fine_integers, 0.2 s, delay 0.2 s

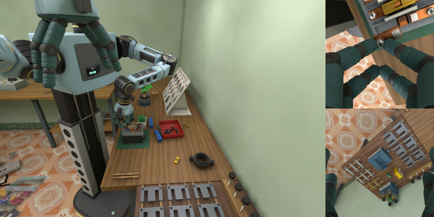R 400 -300 506, 0 0 -100, 18 98 0, 112, tips 19 -66 131, 19 66 131, -19 66 132, -19 -66 131. L 219 -1 144, -19 7 -98, 98 11 -19, 6, tips 19 11 131, 19 -10 130, -19 -6 130, -19 6 130. Base. Camera 659 -496 582, -36 80 -48, 90 43 3
40021,-29996,50638,2867,31284,14,11170,1866,-6584,13113,1857,6599,13130,-1857,6598,13158,-1857,-6613,13145,21871,-104,14367,-19769,-21902,1194,570,1852,1145,13088,1857,-1046,13050,-1857,-602,12997,-1857,591,12984,0,0,0

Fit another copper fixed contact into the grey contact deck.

40034,-29906,50660,2866,31286,15,11170,1866,-6583,13161,1857,6600,13132,-1857,6598,13159,-1857,-6547,13135,20950,-290,13070,-20067,-21545,1218,0,1853,562,12884,1857,-113,12702,-1857,105,12698,-1857,-59,12687,0,0,0
